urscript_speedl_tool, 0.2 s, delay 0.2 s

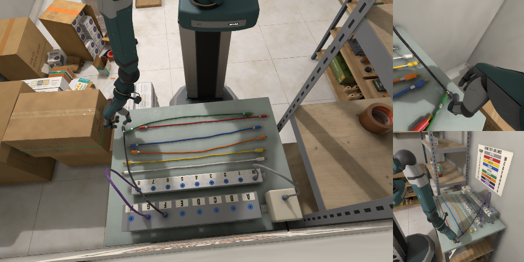R -339 793 413, 9 96 -27, -90 -4 -43, 13, tips 18 27 106, 17 67 108, 6 43 74. Base. Camera 827, -3 90 44, 100 3 0

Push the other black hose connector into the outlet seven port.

speedl(in_tool([-0.006, -0.001, 0.022, -0.01, 0.03, 0.04]), a=5)
rq_move(222)
set_thumb([0.000, 0.000, 0.000])
set_index([0.000, 0.000, 0.000])
set_middle([0.000, 0.000, 0.000])
set_base([0.000, 0.000, 0.00])
